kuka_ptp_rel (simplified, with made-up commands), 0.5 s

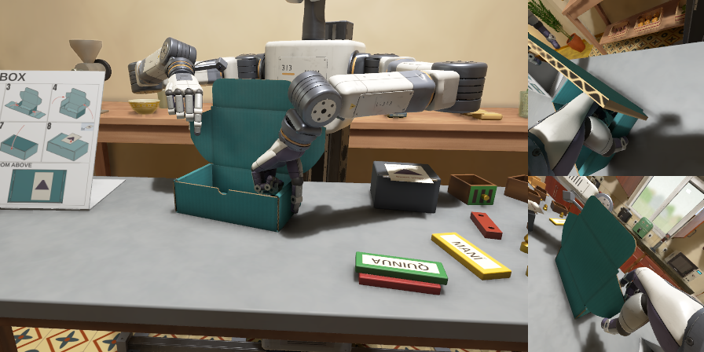R joints 83 47 -75 113 70 -52 25, 555 -61 142, 19 20 -96, 66 69 28, 41, tips 15 8 124, 15 85 126, 7 44 74, -10 40 66, -21 39 59. L joints 87 39 -90 80 114 -76 -69, 567 163 22, 6 15 -99, 27 95 16, 24, tips 14 -19 124, 15 -72 125, 6 -44 75, -10 -40 66, -22 -39 60. Torso joints 579. Base. Camera 1151 444 287, -83 -46 -31, -49 87 1

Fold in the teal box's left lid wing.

R: PTP_REL {A1 -1.20, A2 -4.50, A3 1.23, A4 -10.03, A5 10.90, A6 2.82, A7 -16.06}
R: GRIP(41.4)
L: PTP_REL {A1 -0.11, A2 -0.08, A3 -0.04, A4 -0.11, A5 -0.05, A6 0.09, A7 -0.06}
L: GRIP(8.4)
L: SET_index({index_x 0.2, index_y -1.2, index_z -0.5})
SET_torso({t1 1.2})
